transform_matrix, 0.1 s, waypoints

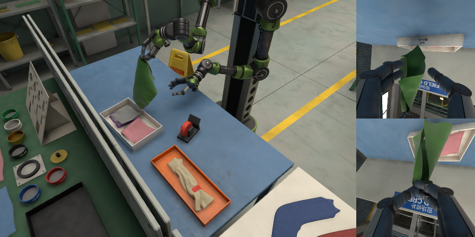R 697 -21 367, 68 -26 -69, 7 96 -28, 0, tips 0 -2 142, 12 5 145, -12 6 145. L 577 50 136, 89 -35 -30, 37 93 -1, 50, tips 0 34 145, 12 -33 146, -12 -33 146. Base. Camera 1140 888 944, -40 -57 -72, -80 60 -3
right matrix: -0.733 0.073 0.677 0.697 -0.141 0.957 -0.255 -0.021 -0.666 -0.282 -0.690 0.367; gripper: 0.000; thumb: 0.000 -0.002 0.142; index: 0.012 0.005 0.145; middle: -0.012 0.006 0.145
left matrix: -0.278 0.366 0.888 0.577 0.103 0.931 -0.351 0.050 -0.955 -0.006 -0.296 0.136; gripper: 0.050; thumb: 0.000 0.034 0.145; index: 0.012 -0.033 0.146; middle: -0.012 -0.033 0.146
base: 0.000 0.000 0.000

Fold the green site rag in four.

right matrix: -0.733 0.062 0.677 0.698 -0.151 0.956 -0.251 -0.021 -0.663 -0.287 -0.691 0.367; thumb: 0.000 0.007 0.137; index: 0.012 -0.003 0.141; middle: -0.012 -0.002 0.141
left matrix: -0.239 0.329 0.914 0.591 0.072 0.944 -0.321 0.015 -0.968 -0.011 -0.249 0.142; gripper: 0.049; middle: -0.012 -0.034 0.146
